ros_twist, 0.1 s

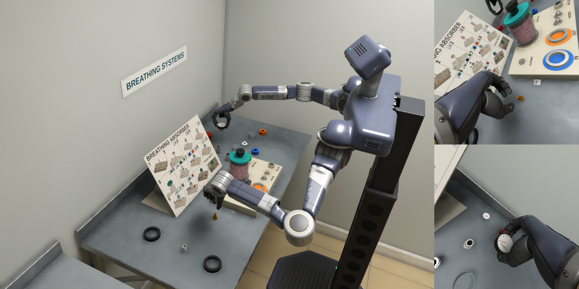R 697 -212 959, 1 0 -100, 100 5 1, 41, tips 15 19 124, 24 74 126, 6 75 125, -10 41 58, -21 40 52. L 461 316 929, 0 0 -100, -64 77 0, 20, tips 15 -30 124, 24 -64 125, 6 -64 125, -10 -40 66, -21 -39 59. Base. Camera 23 1275 1928, 35 -75 -56, -90 -44 3

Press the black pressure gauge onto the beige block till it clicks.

right_twist: {linear: {x: -0.059, y: 0.192, z: 0.110}, angular: {x: 0.03, y: 0.02, z: 0.09}}
right_gripper: {position: 0.026}
right_thumb: {thumb_x: 0.000, thumb_y: 0.000, thumb_z: 0.000}
right_index: {index_x: 0.000, index_y: 0.000, index_z: 0.000}
right_middle: {middle_x: 0.000, middle_y: 0.000, middle_z: 0.000}
right_ring: {ring_x: 0.000, ring_y: 0.000, ring_z: 0.000}
right_little: {little_x: 0.000, little_y: 0.000, little_z: 0.000}
left_twist: {linear: {x: 0.000, y: 0.000, z: 0.000}, angular: {x: 0.00, y: 0.00, z: 0.00}}
left_gripper: {position: 0.019}
left_thumb: {thumb_x: 0.000, thumb_y: 0.000, thumb_z: 0.000}
left_index: {index_x: 0.000, index_y: 0.000, index_z: 0.000}
left_middle: {middle_x: 0.000, middle_y: 0.000, middle_z: 0.000}
left_ring: {ring_x: 0.000, ring_y: 0.000, ring_z: 0.000}
left_little: {little_x: 0.000, little_y: 0.000, little_z: 0.000}
cmd_vel: {linear: {x: 0.000, y: 0.000}, angular: {z: 0.00}}
